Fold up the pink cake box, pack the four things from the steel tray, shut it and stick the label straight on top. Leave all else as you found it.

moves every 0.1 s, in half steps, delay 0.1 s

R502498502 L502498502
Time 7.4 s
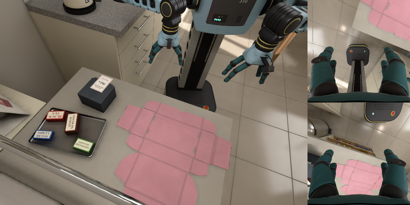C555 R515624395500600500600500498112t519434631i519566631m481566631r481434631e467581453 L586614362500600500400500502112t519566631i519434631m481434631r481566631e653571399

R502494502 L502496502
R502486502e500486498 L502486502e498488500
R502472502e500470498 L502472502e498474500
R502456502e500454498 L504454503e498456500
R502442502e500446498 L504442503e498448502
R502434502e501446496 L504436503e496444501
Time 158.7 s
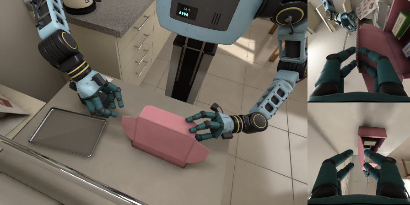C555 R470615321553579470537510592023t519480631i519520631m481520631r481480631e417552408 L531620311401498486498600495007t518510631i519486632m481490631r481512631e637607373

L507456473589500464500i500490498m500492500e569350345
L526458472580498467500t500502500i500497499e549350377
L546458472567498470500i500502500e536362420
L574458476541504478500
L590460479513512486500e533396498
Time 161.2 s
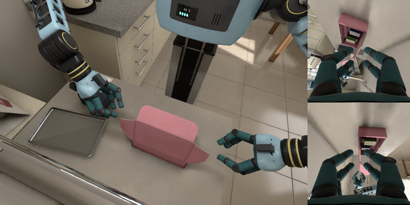C555 R470615321553579471537510592023t519480631i519520631m481520631r481480631e417552408 L551614289437574525481516403024t518520631i519480631m481480631r481520631e638585331

L487502495455534499500
L492500498476518499500
hold
hold
hold
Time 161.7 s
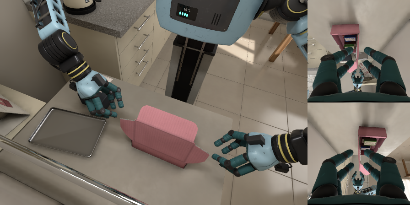C555 R470615321553579471537510592023t519480631i519520631m481520631r481480631e417552408 L549615288442580518463493407024t518520631i519480631m481480631r481520631e636585330

hold
hold
L504500503
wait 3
R518526500495506503500t500505500i500495500m500496500r500505500e502500490 L487524516493496505500t500496500i500504500m500505500r500496500
R536552495491512504500e503502482 L470548529486492507500
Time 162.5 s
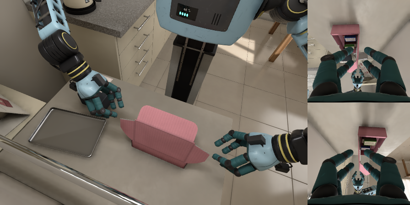C555 R470615321553579470537510592023t519480631i519520631m481520631r481480631e417552408 L549615288442580517463493407024t518520631i519480631m481480631r481520631e636585330

R545566490t500505500i500495500m500496500 L459562533486492507500t500496500i500504500m500505500
R542560484494506501500t500505500i500495500m500496500r500505500 L458558524491494504500t500496500i500504500m500505500r500496500
R534550482t500505500i500495500m500496500r500505500 L465546513t500496500i500504500m500505500r500496500
R525540485t500505500i500495500m500496500r500505500 L472538507t500496500i500504500m500505500
R516524491t500505500i500495500m500496500r500505500 L483522505t500496500i500504500m500505500r500496500
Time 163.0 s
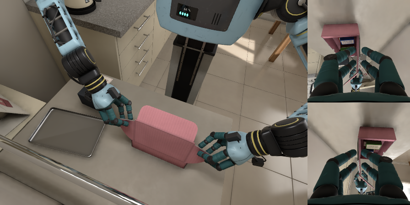C555 R478627318551579465541514590007t519489631i519512631m481514631r481488631e418554402 L541627292439579510467486407011t518513631i519486631m481487631r481514631e636590334

Rt500505500i500495500m500496500r500505500 Lt500496500i500504500m500505500r500496500
Rt500505500i500495500m500496500r500505500 L499502504t500496500i500504500m500505500
Rt500500499i500499500m500496500r500505500 Lt500496500i500504500m500503500r500496500
Rt500499499m500496500r500500499 Lt500501500i500504500m500500499r500496500
R502500502500504500500t500506498i500492497m500495498r500506497 L500500502500496500500i500504500m500500499
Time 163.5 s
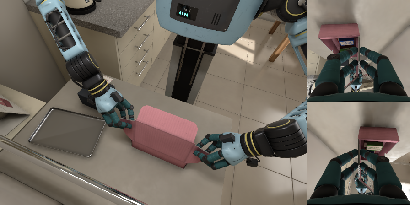C555 R479629317550579464542514590001t519492631i519509632m481509631r481493632e419555399 L540629293439579509467486407001t518509631i519491631m481492632r481509631e634591334

R504502509498524498500t500514494i500481490m500484492r500518491 L502500509502476502500t500498500i500501500m500503499r500499500
R507502516499548496500t500521489i500472483m500475484r500528483 L503502517503452507500t500489496i500511495m500515494r500489495
R516504523498568491500t500522487i500469479m500471481r500529480e493514537 L505504527504432509500t500482491i500521487m500525486r500478487
R522504525496580489500t500521488r500528481e495538536 L502504531504420511500t500478487i500528481m500532479r500472481
R524504523494586489500i500470480 L498504532504416511500i500527482m500531480r500473482
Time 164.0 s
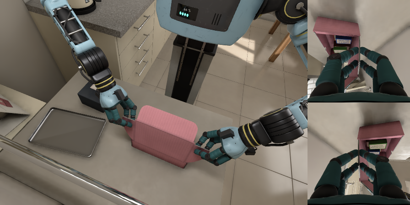C555 R480630319541577451565513575000t518494631i519507631m481508630r481495630e418555402 L540629295436577493495487401000t518508631i519494630m481493631r481506630e639590338

R526502515492590488500m500472482 L494502531506412511500t500480488r500475483
R528500512492590488500 L488502530506412513500t500480489
R529500506492590488500 L484500527506410513500r500474483
R532498504493590486500 L481500525504410513500e425602579
R533498500490590488500 L479502524504410513500e402604583
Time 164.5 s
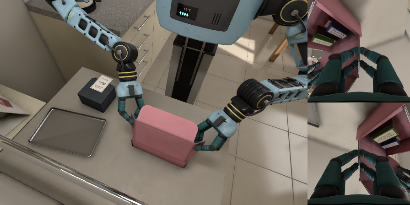C555 R485630322508573432597508521000t518494631i519507631m481507630r481495630e420568403 L539630300446572457555492417000t518507630i519494630m481494631r481507630e640598350

R534502503486586489500 L480504527499414516500
R533506507479580494500 L482508529492420519500
R532510514470566498500e578580438 L488512532483434523500
R531516520463552503500 L493518533475448524500
R526522525458532508500 L501524535465468524500
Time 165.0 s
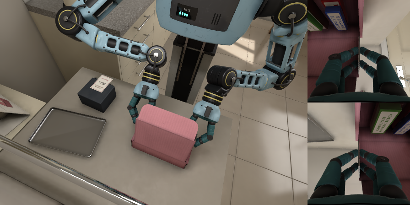C555 R490632323472564428593500464000t518494631i519507631m481508630r481495630e432586388 L536631304470564429592500461000t518507630i519494630m481494631r481507630e622615368

R521526529455516513500 L508528534459484522500
R515530529456504518500 L510532533455498520500
R513532529457496520500 L511534529456504516500
R509532526461494521500 L511534525459508512500
R508528522466492520500e520534522 L510532520462510509500
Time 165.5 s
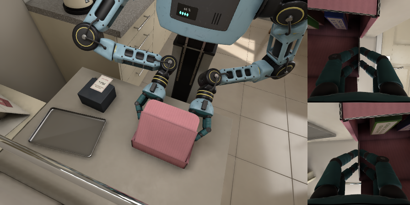C555 R493637328460536415590496456000t518494631i519507631m481507630r481495630e442596386 L537636310470535411595504469000t518507630i519494630m481494631r481507630e626613381

R504526519468492518500e518536532 L509530518466508508500
R505522515472492517500e517536536 L507526514470506506500m500529481r500473482
R504514511e513524525 L504518511481504504500
R503506507491498506500 L501510506489502502500
hold
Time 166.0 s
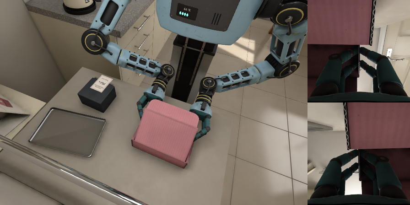C555 R494641331462514409592499461000t518494631i519507631m481507630r481495630e446603392 L539641313464514408593501464000t518507630i519494630m481494631r481507630e630612381

hold
L500500502500500500500
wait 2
R504498503t500516492i500476486m500478487r500522487
R503498505t500505497i500492496m500492496r500508496e502506511
R505496507t500499500i500501500m500501500r500499500e501508516
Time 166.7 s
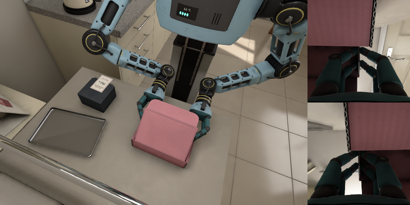C555 R494642331462513408592499461000t518494631i519507631m481507630r481494631e446603392 L538641313463513408593502463000t518507630i519494630m481494631r481507630e630612381

R507496514t500497500i500503500m500503500r500497500e501512525 L502500500m500528482r500472481
R518492542t500496500i500505500m500505500r500496500e507522546 L502500500
R521488571501500504500t500483499i500517499m500517500r500484499e506528575
R479484577504498519500t500477499i500519500m500518501r500477499e477508595
R423482558509494536500t500482499m500514500r500483499e436470585
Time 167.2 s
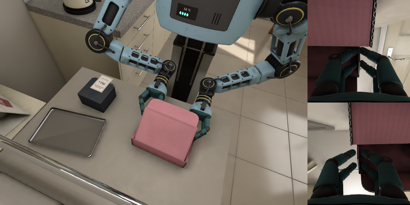C555 R497640339462513408592500462019t519482631i519517631m481517631r481484631e447607400 L539641313463513408593501463000t518507630i519494630m481494631r481507630e630611380

R376474520519490547500t500494500i500508500r500492500e402424564
R361464483533486549500i500503500m500503500
R380446436552486537500t500503501
R410430399569484524500
R439418376581484512500
